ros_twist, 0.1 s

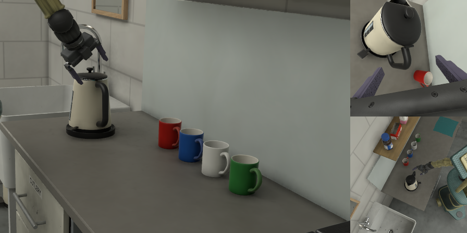R 296 486 260, 21 63 -75, 49 60 64, 110. Camera 980 -1091 561, -23 94 -26, 97 25 6

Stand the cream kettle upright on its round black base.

twist: {linear: {x: 0.006, y: 0.004, z: -0.001}, angular: {x: 0.00, y: 0.00, z: 0.00}}
gripper: {position: 0.110}
